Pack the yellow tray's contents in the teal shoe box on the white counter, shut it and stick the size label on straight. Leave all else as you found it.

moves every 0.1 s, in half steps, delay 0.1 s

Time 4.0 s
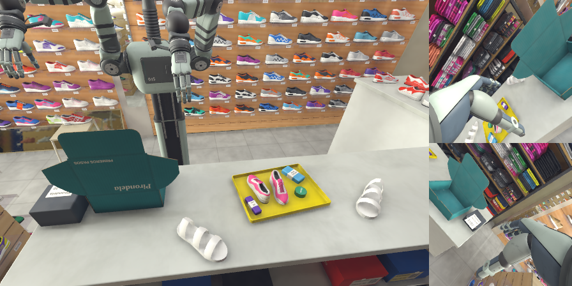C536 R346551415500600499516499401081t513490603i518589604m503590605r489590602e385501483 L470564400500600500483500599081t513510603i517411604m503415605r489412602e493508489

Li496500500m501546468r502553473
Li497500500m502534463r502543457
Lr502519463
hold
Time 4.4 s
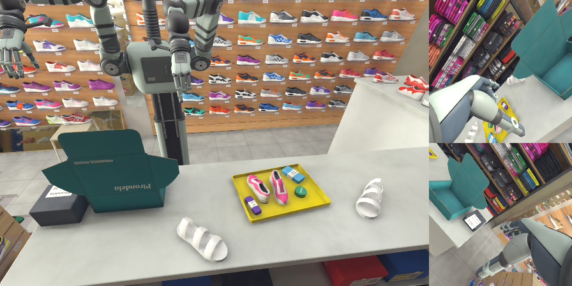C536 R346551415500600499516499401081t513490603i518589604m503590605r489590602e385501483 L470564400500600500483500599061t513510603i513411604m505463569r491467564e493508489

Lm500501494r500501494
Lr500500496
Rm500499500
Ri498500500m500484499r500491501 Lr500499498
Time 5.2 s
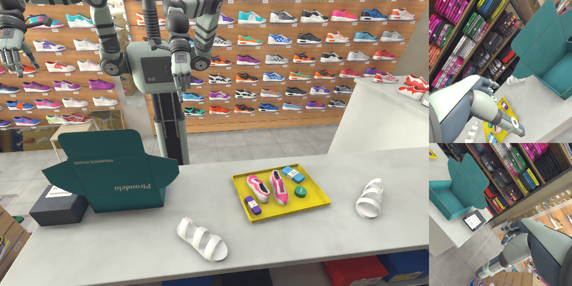C536 R346551415500600499516499401062t513490603i514589604m504540577r491536577e385501483 L470564400500600500483500599061t513511603i513411604m505464563r491466556e493508489

Rr501497482
Rm500499494r500499494
Rm500500496r500500496
B501502500
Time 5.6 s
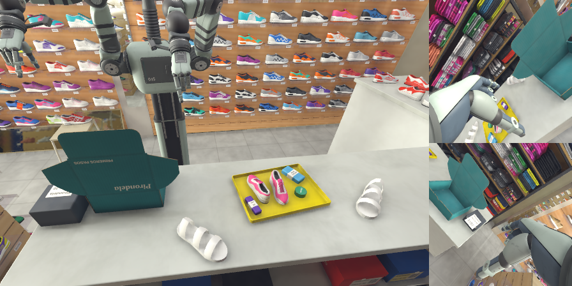C536 R346551415500600499516499401061t513489603i513589604m505537563r492533557e385501483 L470564400500600500483500599061t513511603i513411604m505464563r491466556e493508489

B504507499
Rr500500499 B507515499
B511523498
B515530498
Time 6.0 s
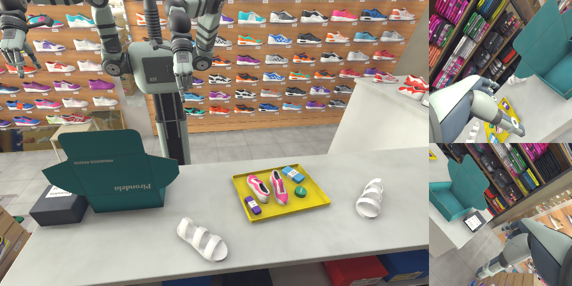C536 R351551413501600499516499401061t513489603i513589604m505537563r491534556e392501482 L475564399501600500483500599061t513511603i513411604m505464563r491466556e499508487

B518536497
B521541497
B524546496
B526552496
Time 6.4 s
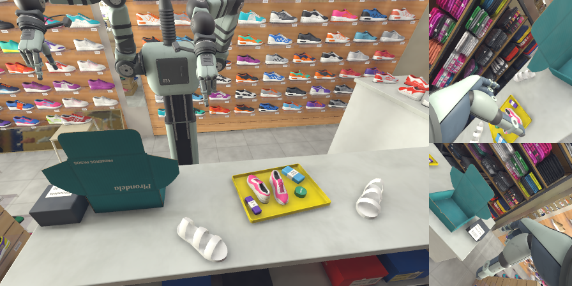C536 R370551408500600499515499401061t513489603i513589604m505537563r491534556e410501476 L494564392500600500484500599061t513511603i513411604m505464563r491466556e518508480

B527556495
B529558495
B531560495
B531562495
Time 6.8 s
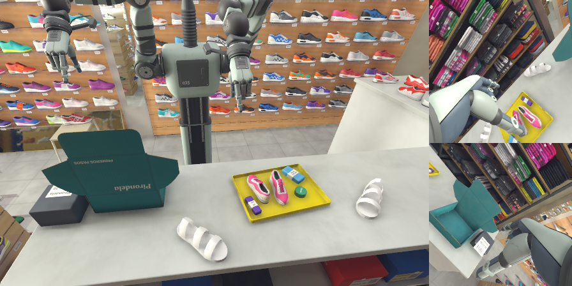C536 R396551400500600499514499401061t513489603i513589604m505537563r491534556e437501468 L519564383500600500486500599061t513511603i513411604m505464563r491466556e544508470

B531562495
B530561495
B530560495
B529558495
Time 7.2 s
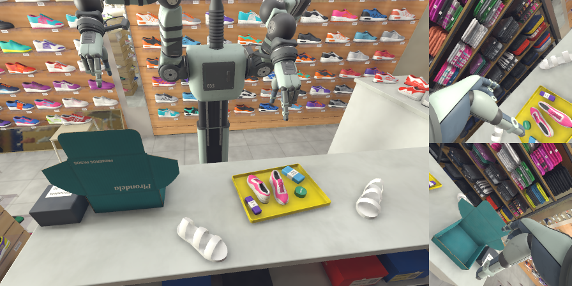C536 R423551392500600499512499401061t513489603i513589604m505537563r491534556e465501459 L546564372500600500487500599061t513511603i513411604m505464563r491466556e573508459

B527554496
B525549496
B523544496
B520540497
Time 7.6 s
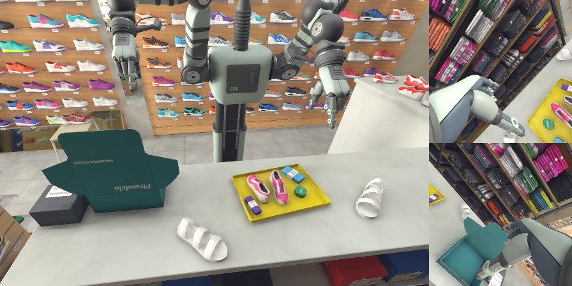C536 R446551384500600499511499401061t513489603i513589604m505537563r491534556e488501451 L569564363500600500489500599061t513511603i513411604m505464563r491466556e596508450

B517534497
B514528498
B510520498
B506513499
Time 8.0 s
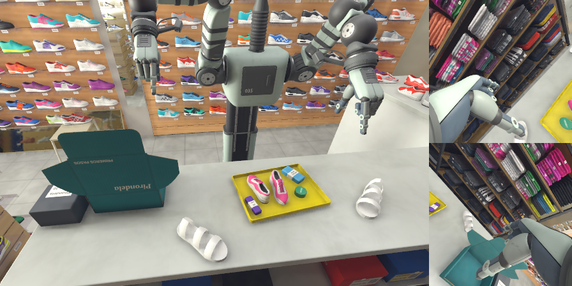C536 R459551380500600499510499401061t513489603i513589604m505537563r491534556e501501446 L581564358500600500489500599061t513511603i513411604m505464563r491466556e609508445

hold
hold
hold
hold
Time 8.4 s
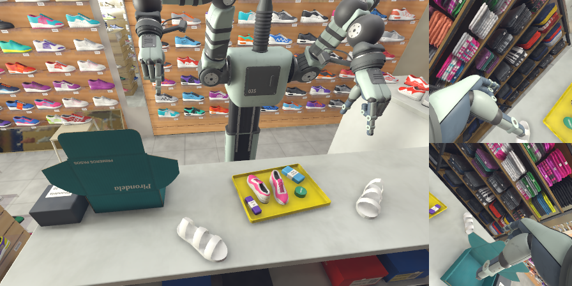C536 R459551380500600499510499400061t513489603i513589604m505537563r491534556e502501446 L581564358500600500489500599061t513511603i513411604m505464563r491466556e610508444

hold
hold
hold
hold
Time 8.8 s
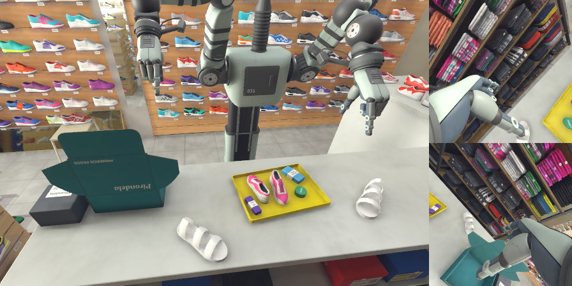C536 R459551379500600500510500401061t513489603i513589604m505537563r491534556e502501446 L582564357500600500489500599061t513511603i513411604m505464563r491466556e610508444

hold
hold
hold
L502502504
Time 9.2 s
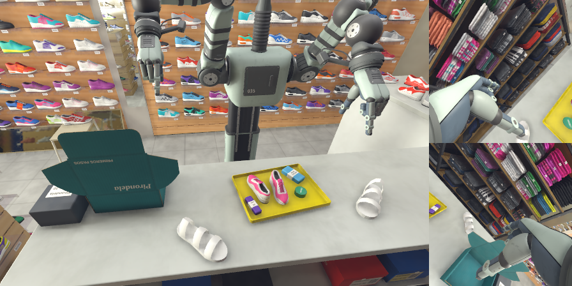C536 R459551380500600499510499401061t513489603i513589604m505537563r491534556e502501446 L581564358500600500489500599061t513511603i513411604m505464563r491466556e610508444

L504512506504504500500
L503524514508512502500e525514487
L505538522512518505500e543524482
L509548528514522505500e555532481
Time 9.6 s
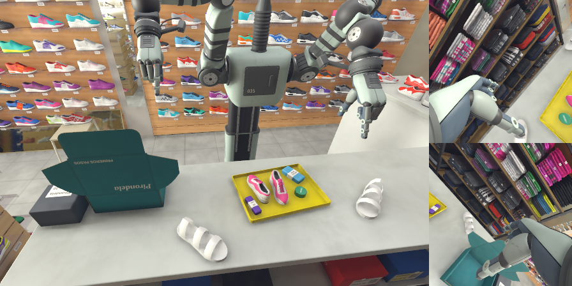C536 R459551380500600499510499401061t513489603i513589604m505537563r491534556e502501446 L582571361499600507500493600061t513511603i513411604m505464563r491466556e615510442

L510554537514528507500e565540481
L512556543514532509500e575548486
L514554549512536509500e579558490
L519552553507538510500e584568496
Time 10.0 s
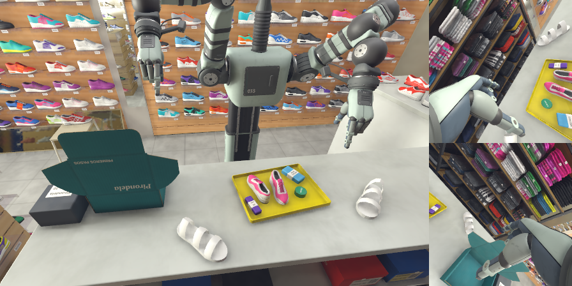C536 R459551380500600499510499401061t513489603i513589604m505537563r491534556e502501446 L584582369496599516522485596061t513511603i513411604m505464563r491466556e632521440

L525548553503538510500e586574504
L531544556500538510500e583578514
L537538554496534508500e577578526
L543534552492530506500e570578536
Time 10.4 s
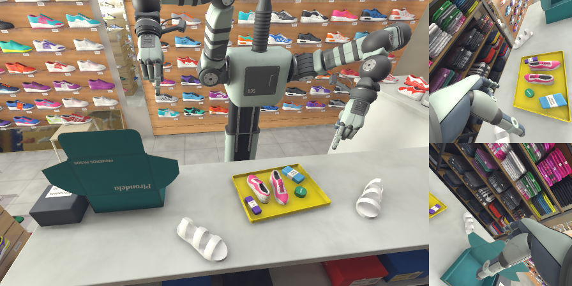C536 R459551380500600499510499401061t513489603i513589604m505537563r491534556e502501446 L591592381494598517549488586061t513511603i513411604m505464563r491466556e650538444

L546530550488528503500e562572543
L546528548486524501500e554566549
L546524544486518497500e542554550
L544520538486514495500e534548550
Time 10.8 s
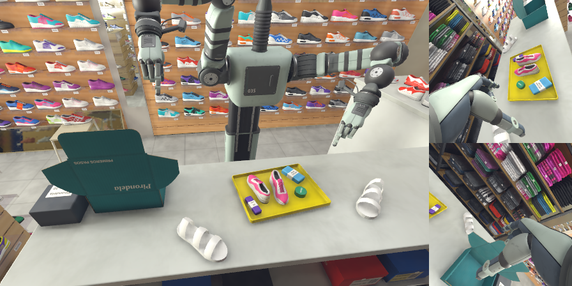C536 R460551380500600499510499401061t513489603i513589604m505537563r491534556e502501446 L602599392496600507565498576061t513511603i513411604m505464563r491466556e663552455

L538516532488512495500e524538543
L529512527490508496500e516526537
L519508521494506496500e511518525
L511504513498504496500
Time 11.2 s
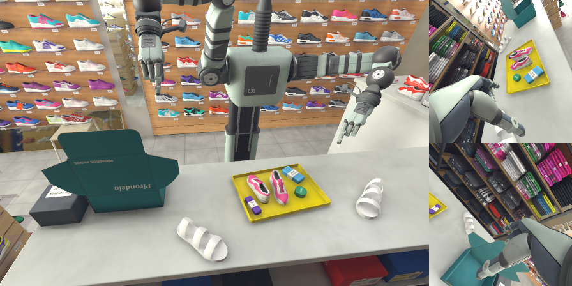C536 R460551380500600499510499401061t513489603i513589604m505537563r491534556e502501446 L608602396499600500569500572061t513511603i513411604m505464563r491466556e667559464

hold
hold
hold
hold
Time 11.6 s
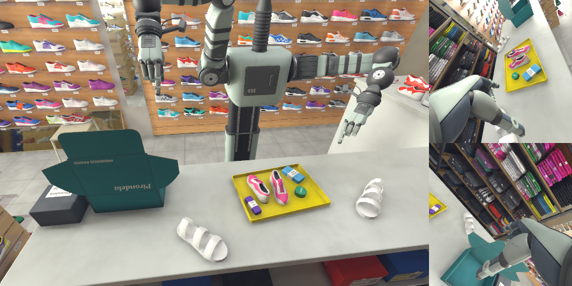C536 R459551380500600499510499401061t513489603i513589604m505537563r491534556e502501445 L609602397500600501570500572061t513511603i513411604m505464563r491466556e667559464

hold
hold
hold
L496498504
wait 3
